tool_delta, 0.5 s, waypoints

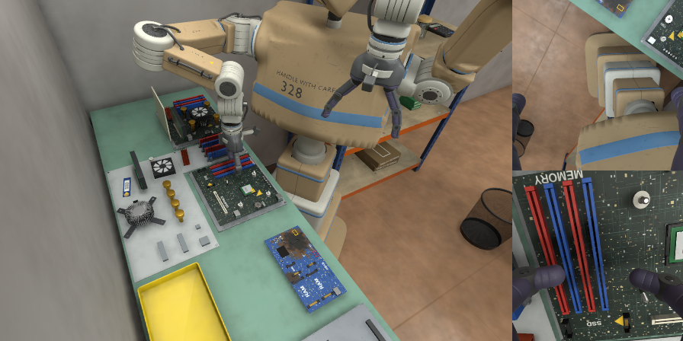R -52 679 696, 1 100 0, 31 0 -95, 53, tips 0 -35 134, 0 34 134. L 232 367 518, 0 100 0, -89 0 45, 126, tips 0 75 146, 0 -74 147. Base. Camera 719, 2 71 71, 100 -3 0

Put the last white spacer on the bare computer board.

R500500500500500500573t500460512i500539513 L500500500 B500500500
